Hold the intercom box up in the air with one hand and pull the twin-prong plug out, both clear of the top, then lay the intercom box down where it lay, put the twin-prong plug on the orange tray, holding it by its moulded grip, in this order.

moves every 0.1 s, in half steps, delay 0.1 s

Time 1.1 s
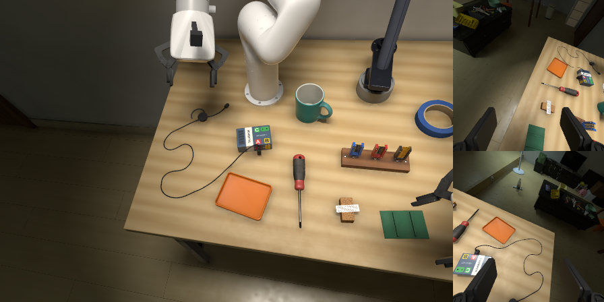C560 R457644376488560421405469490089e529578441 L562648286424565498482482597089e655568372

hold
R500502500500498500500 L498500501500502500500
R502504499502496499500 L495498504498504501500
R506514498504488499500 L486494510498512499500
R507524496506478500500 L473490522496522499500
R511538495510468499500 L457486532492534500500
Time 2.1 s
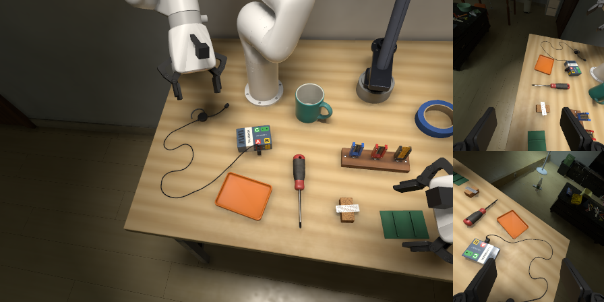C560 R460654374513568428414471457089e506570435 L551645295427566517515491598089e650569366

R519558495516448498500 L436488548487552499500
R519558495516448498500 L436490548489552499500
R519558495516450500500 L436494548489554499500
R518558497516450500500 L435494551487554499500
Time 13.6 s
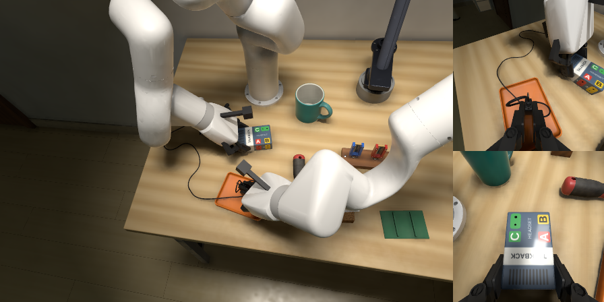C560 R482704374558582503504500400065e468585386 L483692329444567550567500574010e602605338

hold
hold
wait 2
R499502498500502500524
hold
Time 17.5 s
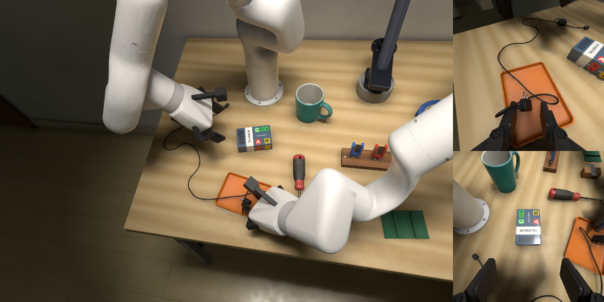C560 R468682373557582502503500400089e473579393 L487700322444566549566500575036e603609334

L529452471
L538436465
L541424460e535450507
L540422464
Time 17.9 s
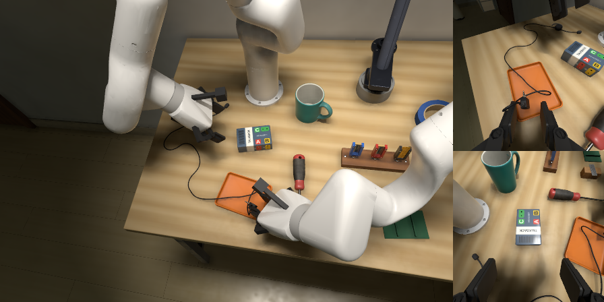C560 R468682373558582502503500400089e473579393 L493689316444566549566501575036e609601334

L535428470
L525452479
L515472488
L505490495
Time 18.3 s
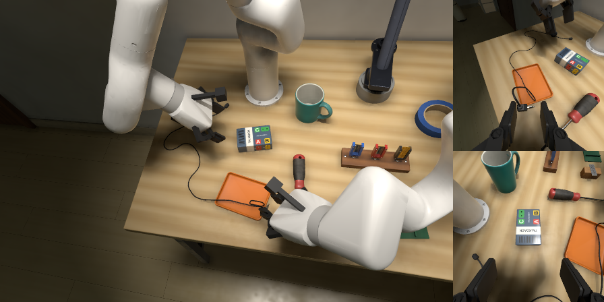C560 R468682373558582502503500400089e473579393 L499678312444566549566501575036e614595336

hold
L499498498
hold
hold
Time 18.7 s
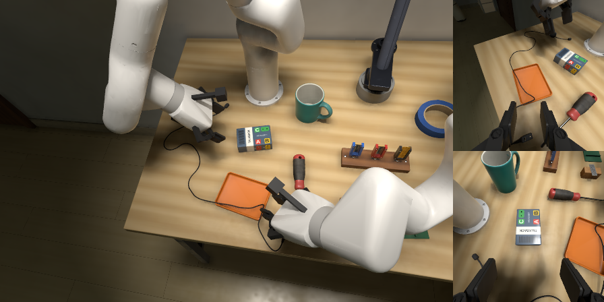C560 R468682373558582502503500400089e473579393 L499678311444566549566500575036e614595335

hold
hold
hold
hold
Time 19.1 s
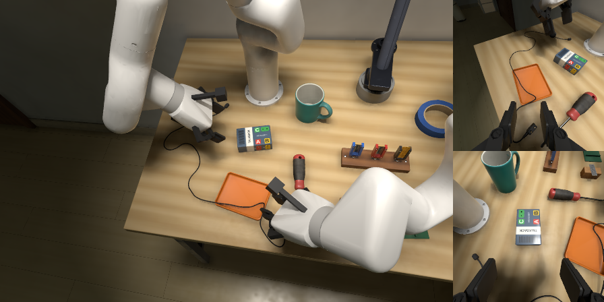C560 R468682373557582502503500400089e473579393 L499678312444566550566500575036e614595335

L500502500498504499493
L501504498495508497500
L503510495488520495500
L506516492481530493500
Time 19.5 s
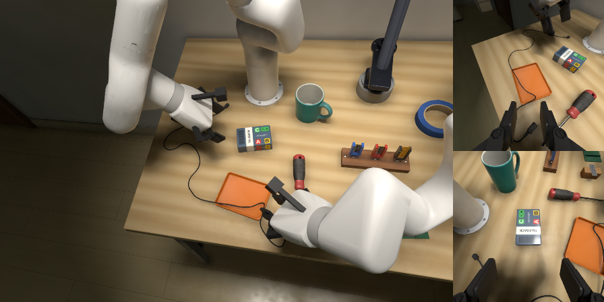C560 R468682373557582502503500400089e473579393 L499678311448569550570502571030e613596335

L508522492477538492500
L508522490475542490500
L509524487472544489500
L507522488472546489500
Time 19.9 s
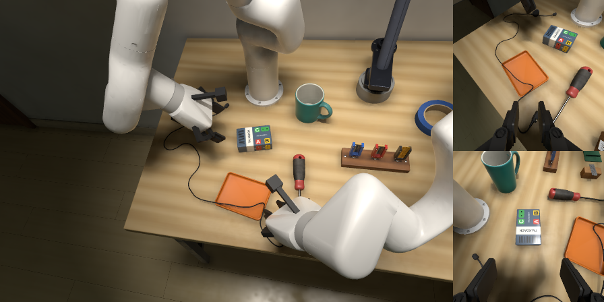C560 R468682373557582502503500400089e473579393 L501683309466580550587507549029e608602334

L507522488473546491500
L509524487473544491500
L509524487472544489500
L507522488472546489500
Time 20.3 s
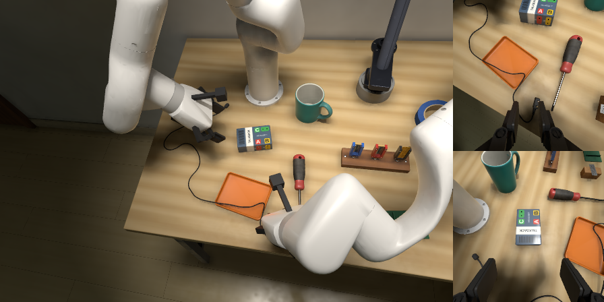C560 R468682373557582502503500400089e473579393 L502687307485590542598507520029e602610335

L507524488474544488500
L508528490477540490500
L505534496479530493500
L505544503486520495500
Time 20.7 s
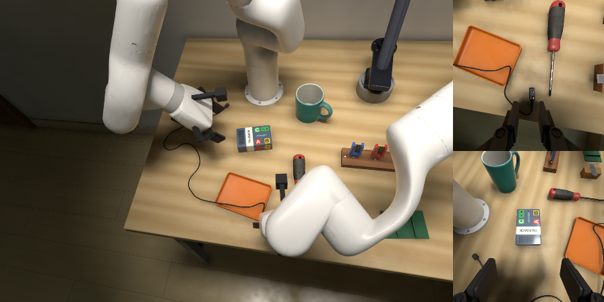C560 R468682373557582502503500400089e473579393 L504692305500596529600502493029e596618337

L505552509493510498500
L503552512
L501544510
L499534511
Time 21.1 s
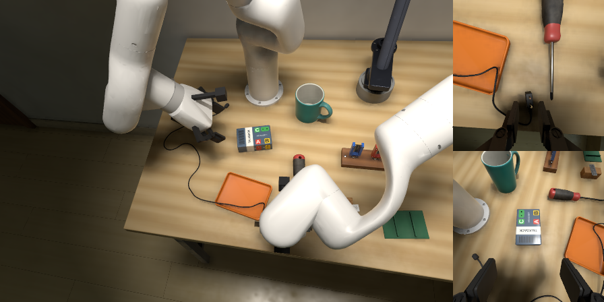C560 R468682373557582502503500400089e473579393 L504702307503597526599500488029e595619338

L500522508
L501512504
hold
hold
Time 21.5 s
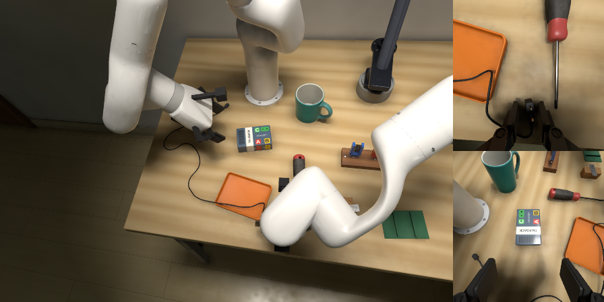C560 R468682373558582502503500400089e473579393 L504705308503597526599500488029e595619338

hold
L500500500500500500471
hold
hold
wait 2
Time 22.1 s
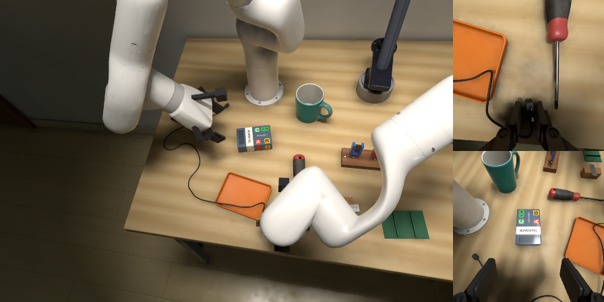C560 R468682373558582502503500400089e473579393 L504705308503597526599500488016e595619338

hold
hold
hold
L500496500
